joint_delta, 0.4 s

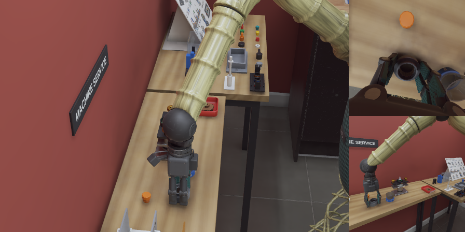R joints 132 -7 43 95 -37 -50 65, 670 190 23, 0 -2 -100, -5 -100 2, 55. Torso joints 498. Camera 585 1256 1002, 8 -83 -56, -100 -9 -1

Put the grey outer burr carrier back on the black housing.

R515511509501507483484491
